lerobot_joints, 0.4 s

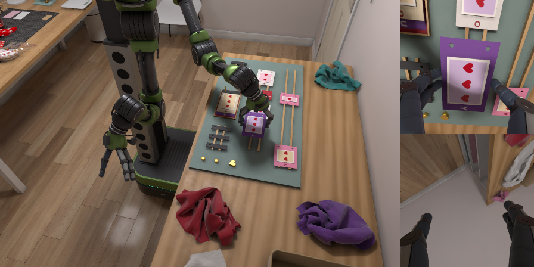R joints 78 5 136 -35 -111 -65, 119 -688 160, 16 -74 -65, 90 -16 41, 126, tips 0 -75 146, 12 74 147, -12 74 147. L joints -51 44 66 -31 -83 -132, 545 -267 84, 1 0 -100, 100 1 1, 86, tips 0 50 146, 12 -52 146, -12 -52 146. Torso joints 584. Base. Camera 574 -1153 985, -20 64 -74, 97 25 -4
{"right_j1.pos": 78.2, "right_j2.pos": 5.0, "right_j3.pos": 135.6, "right_j4.pos": -35.2, "right_j5.pos": -111.1, "right_j6.pos": -64.9, "right_grip.pos": 100, "right_thumb_x.pos": 0.0, "right_thumb_y.pos": -74.8, "right_thumb_z.pos": 145.6, "right_index_x.pos": 11.5, "right_index_y.pos": 73.6, "right_index_z.pos": 146.7, "right_middle_x.pos": -11.5, "right_middle_y.pos": 73.6, "right_middle_z.pos": 146.7, "left_j1.pos": -51.2, "left_j2.pos": 44.3, "left_j3.pos": 66.1, "left_j4.pos": -30.7, "left_j5.pos": -83.4, "left_j6.pos": -131.9, "left_grip.pos": 68, "left_thumb_x.pos": 0.0, "left_thumb_y.pos": 50.3, "left_thumb_z.pos": 145.8, "left_index_x.pos": 11.5, "left_index_y.pos": -52.5, "left_index_z.pos": 146.3, "left_middle_x.pos": -11.5, "left_middle_y.pos": -52.4, "left_middle_z.pos": 146.4, "t1.pos": 583.9, "forward.pos": 0.0, "left.pos": 0.0, "turn_left.pos": 0.0}

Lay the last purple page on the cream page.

{"right_j1.pos": 78.2, "right_j2.pos": 5.0, "right_j3.pos": 135.5, "right_j4.pos": -35.2, "right_j5.pos": -111.1, "right_j6.pos": -64.9, "right_grip.pos": 100, "right_thumb_x.pos": 0.0, "right_thumb_y.pos": -74.8, "right_thumb_z.pos": 145.6, "right_index_x.pos": 11.5, "right_index_y.pos": 73.6, "right_index_z.pos": 146.8, "right_middle_x.pos": -11.5, "right_middle_y.pos": 73.6, "right_middle_z.pos": 146.8, "left_j1.pos": -51.4, "left_j2.pos": 29.6, "left_j3.pos": 95.9, "left_j4.pos": -30.8, "left_j5.pos": -96.8, "left_j6.pos": -139.6, "left_grip.pos": 56, "left_thumb_x.pos": 0.0, "left_thumb_y.pos": 42.5, "left_thumb_z.pos": 146.0, "left_index_x.pos": 11.5, "left_index_y.pos": -45.0, "left_index_z.pos": 146.6, "left_middle_x.pos": -11.5, "left_middle_y.pos": -44.4, "left_middle_z.pos": 146.8, "t1.pos": 583.9, "forward.pos": 0.0, "left.pos": 0.0, "turn_left.pos": 0.0}
